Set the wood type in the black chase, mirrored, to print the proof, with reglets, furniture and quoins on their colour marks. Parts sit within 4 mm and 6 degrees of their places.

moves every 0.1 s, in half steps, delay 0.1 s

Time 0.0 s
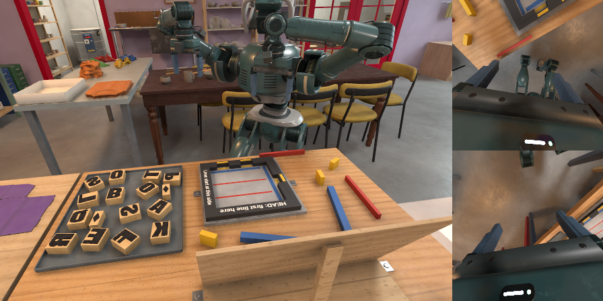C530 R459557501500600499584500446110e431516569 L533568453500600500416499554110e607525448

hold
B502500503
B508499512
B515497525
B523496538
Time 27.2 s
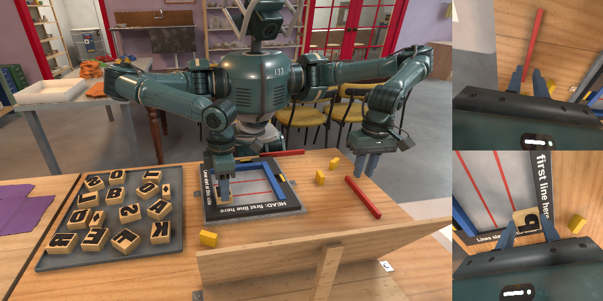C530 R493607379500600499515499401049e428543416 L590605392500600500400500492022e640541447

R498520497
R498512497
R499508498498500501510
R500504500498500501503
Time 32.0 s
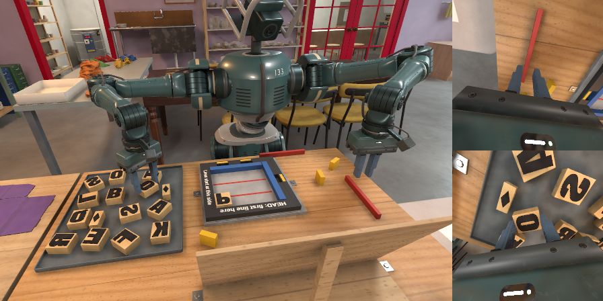C530 R437612394500600500438499421049e394558456 L590605392500600500400500492022e640541447

R562446488500478500500e521460455
R584470482500470500500
R597490479500466500500
R598498481500466500500
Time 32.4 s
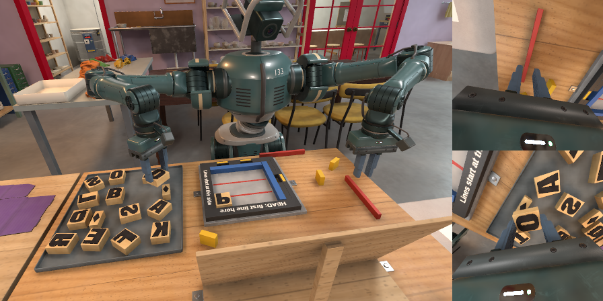C530 R447601392500600499448499414049e399550447 L590605392500600500400500492022e640541447

R598500481500466500500
R598500481499466498500e558468432
R599500479501466497500e565470435
R597500479499466498500e569478437
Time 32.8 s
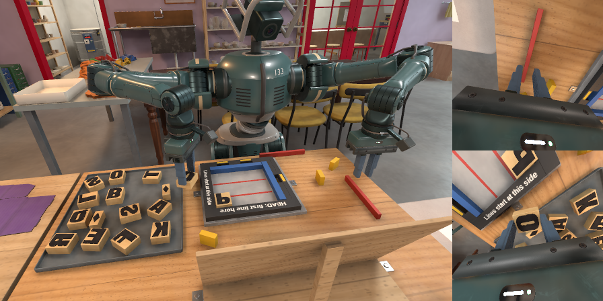C530 R471601387499600499475499403049e410543431 L590605392500600500400500492022e640541447

R597500479499466498500e574482441
R595502480499466498500
R589508482500470500500
R574516484500474500500
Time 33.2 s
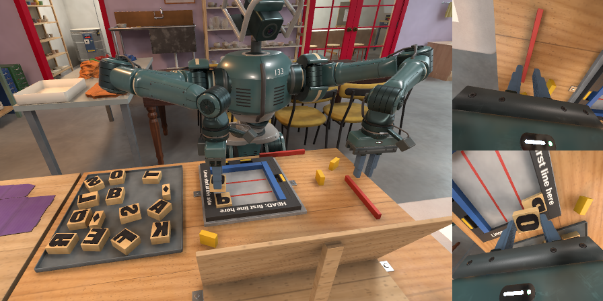C530 R493601383500600499501499400049e427539418 L590605392500600500400500492022e640541447

R547520491499484498500
R521520496499492498500
R506512498
hold
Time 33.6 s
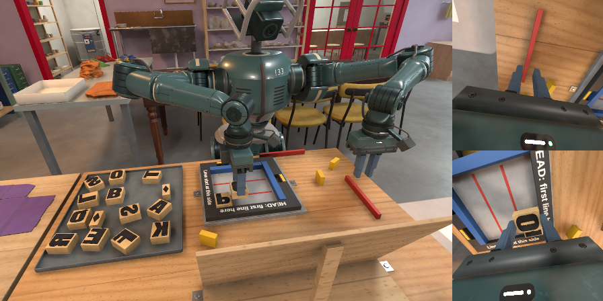C530 R504605380500600499515499401049e436540412 L590605392500600500400500492022e640541447

hold
R499504498
R499512498
R500522500
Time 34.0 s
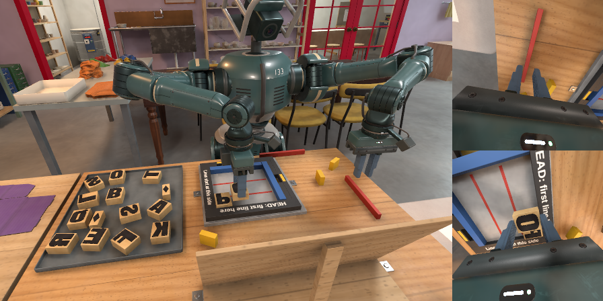C530 R504606380500600499515499401049e436541412 L590605392500600500400500492022e640541447

R500526500
R499524498
R498518497
R498512497
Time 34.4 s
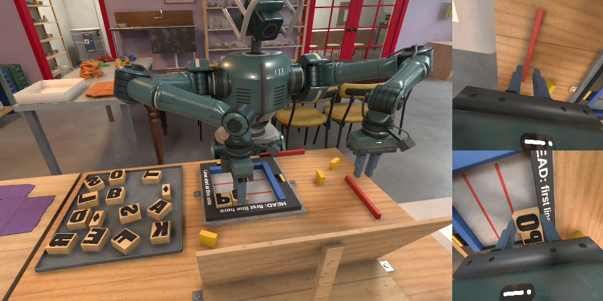C530 R504610380500600499515499401049e436543411 L590605392500600500400500492022e640541447

R499508498500500500510
R499504498500500500503
hold
hold
